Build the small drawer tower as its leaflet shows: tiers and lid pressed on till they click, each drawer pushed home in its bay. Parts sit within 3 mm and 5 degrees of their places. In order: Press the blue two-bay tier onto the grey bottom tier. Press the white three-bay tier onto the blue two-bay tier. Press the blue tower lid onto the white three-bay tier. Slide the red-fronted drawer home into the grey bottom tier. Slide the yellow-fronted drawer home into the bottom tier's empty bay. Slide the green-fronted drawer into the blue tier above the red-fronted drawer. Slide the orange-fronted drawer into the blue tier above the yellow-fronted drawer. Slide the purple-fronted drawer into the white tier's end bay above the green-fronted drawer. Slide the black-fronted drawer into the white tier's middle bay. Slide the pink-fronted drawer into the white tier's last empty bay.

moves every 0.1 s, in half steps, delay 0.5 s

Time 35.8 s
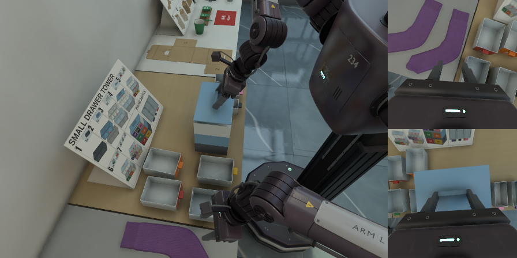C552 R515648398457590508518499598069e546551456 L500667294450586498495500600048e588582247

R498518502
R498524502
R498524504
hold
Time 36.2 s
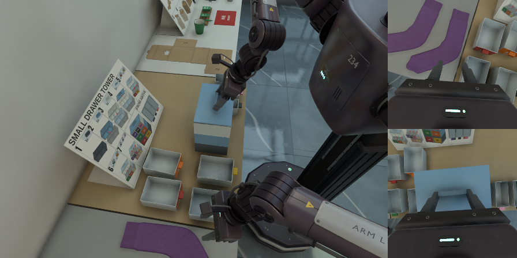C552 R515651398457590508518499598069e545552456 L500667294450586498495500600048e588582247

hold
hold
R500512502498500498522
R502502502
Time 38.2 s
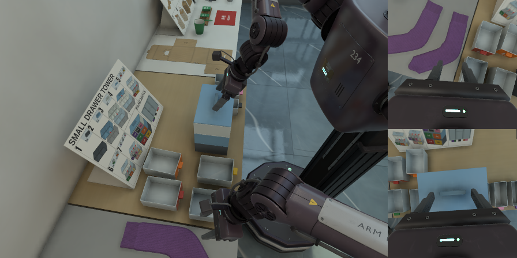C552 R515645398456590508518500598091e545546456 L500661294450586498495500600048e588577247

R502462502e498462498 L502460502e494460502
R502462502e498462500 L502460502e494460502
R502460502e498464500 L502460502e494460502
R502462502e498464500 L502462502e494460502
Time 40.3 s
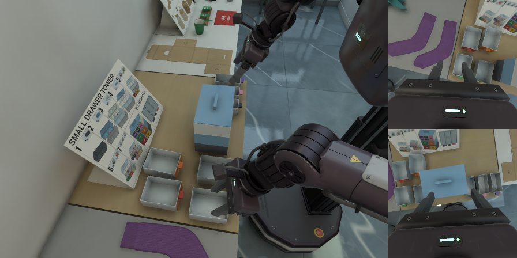C552 R537622408457590513528500596091e573523461 L512638305450586503505500600048e595554249

B490502492
hold
hold
hold
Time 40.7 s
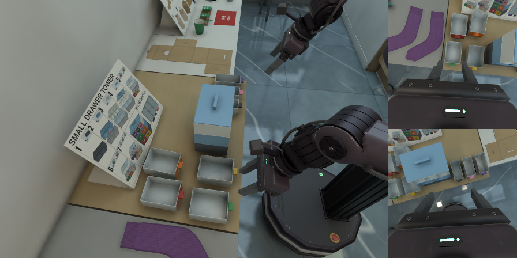C552 R564622415459589518539500592091e605523464 L527638315450586508516500599048e601554252

hold
hold
hold
hold
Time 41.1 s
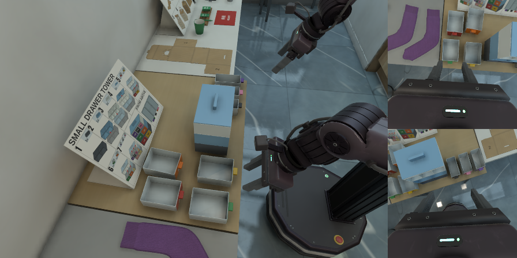C552 R565623415459590518540500592091e608523464 L527639317451587509518500598048e602554252

hold
hold
R498512517500498500460 L489510505
R499526534501496502460 L477524506501500502500e476516513
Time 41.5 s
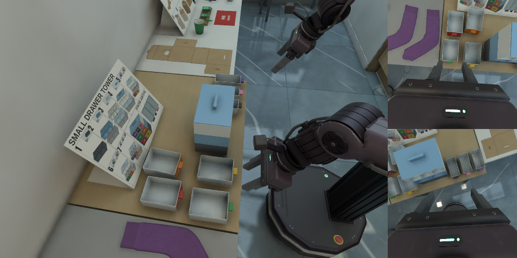C552 R566622415459589518540500592091e608523464 L528638317450586509518500598048e603554252

R491548556501492502460 L456546512500500506500e463518525
R485566575499490502462e526564572 L434564518501500510500
R482576586499490504500e541596597 L423572521500502508500
R481578590501488504500e557614596 L423576521502502506500
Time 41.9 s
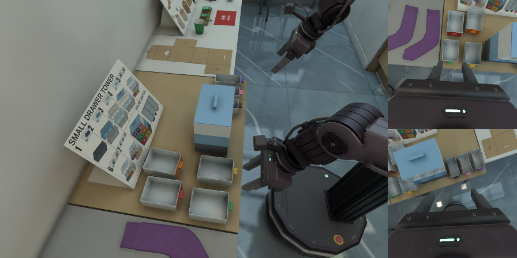C552 R565624416459590518539499592091e609524465 L527639317451586509518500598048e601554252

R485580589501488504500e575610583 L425578521502500506500
R486574585501488504500e582592565 L426576518e442548568
R486572585501486504500e573566546 L428574516501500504500
R484570579501486504500e564552528 L431572515
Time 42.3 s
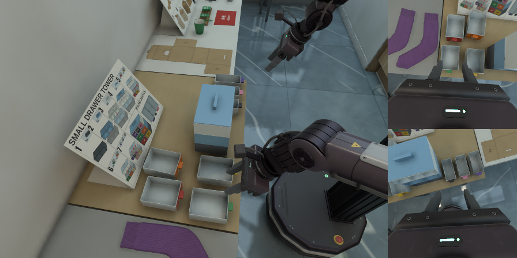C552 R562637431456589515533500594048e615538481 L513653320447584510518500598048e591557260

R485560566501490504500e542542516 L441562512
R488548553499492504500 L455550510
R491532536499494504500 L472532505
R497516519501496502500 L486518502
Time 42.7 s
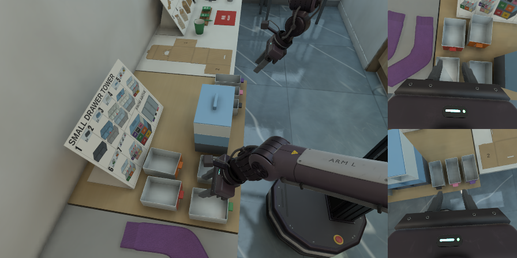C552 R558655451454588512524500597048e632558496 L496671324445583510518500598048e579567274

R500504506 L496508499501500502500
hold
hold
hold
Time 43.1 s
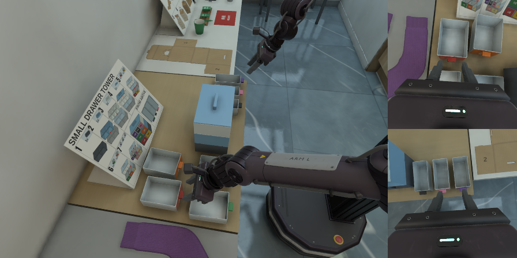C552 R555666464451587509518500598048e639564499 L486682327444582510518500598048e573576286

hold
hold
R501498496 L501498498
hold
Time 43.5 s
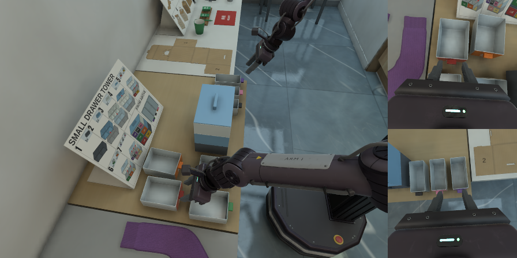C552 R555667465451587509517500598048e640564499 L485684327444582511518500598048e573577288

L501498498
hold
hold
L500512500
L498528499
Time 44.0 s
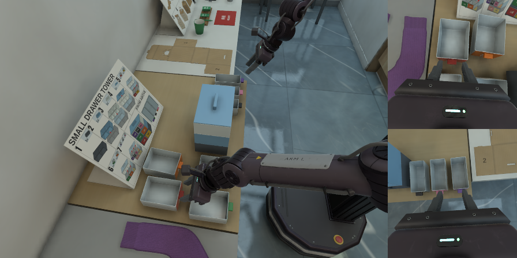C552 R555667464451587509517500598048e639564498 L485684327444582510518500598048e573577288

L496538499
L492536502501500502460
L496528501499500502460
L500516500498500501460
L501506498500500500500
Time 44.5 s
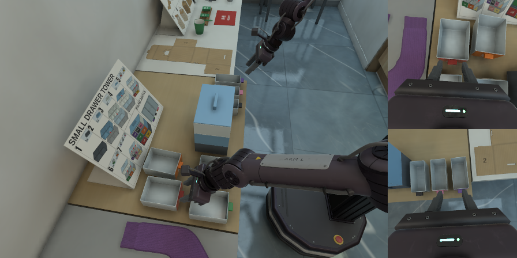C552 R555667464451587509517500598048e639564498 L484686327444582510518500598048e573580290

L502502499500500500460
L501498498500500500472
hold
hold
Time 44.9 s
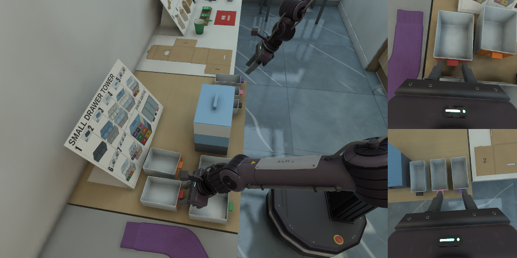C552 R554667464451587509517500598048e639564498 L482693327443582510518501598048e573585295

hold
hold
hold
L503478497
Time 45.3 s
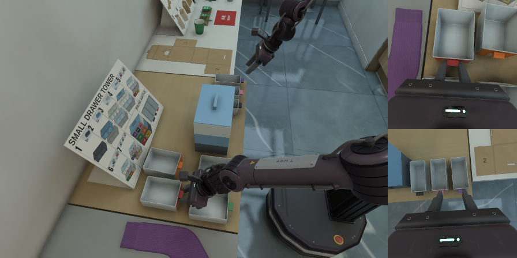C552 R555667464451587509517500598048e639564498 L482694327443582510518500598027e573586295

L509456495
L529428492
L556412493
L582414496
L602432503501502502500e534446428
L613452513
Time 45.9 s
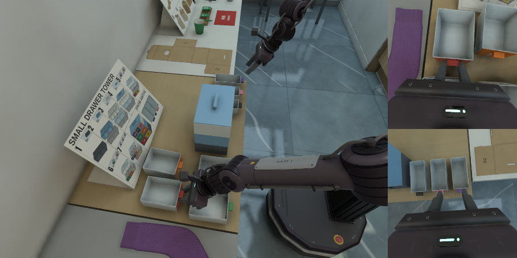C552 R554667464451587509517500598048e639564498 L482691327444582510518501598027e573582292

L617466520500502500500e544492440
L616478524501502502500
L619490527501502502500
L619498534502502501500
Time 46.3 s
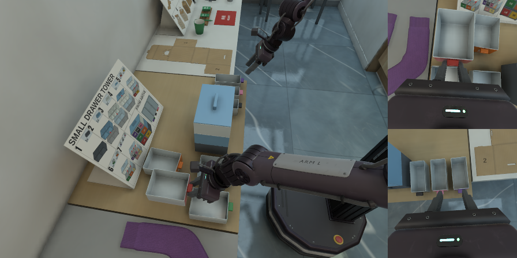C552 R555667464451587509517500598048e639564498 L496674326443582510518501598027e579568274

L618504536502504501500
L615512541
L611520549501502502500e492536510
L604528555
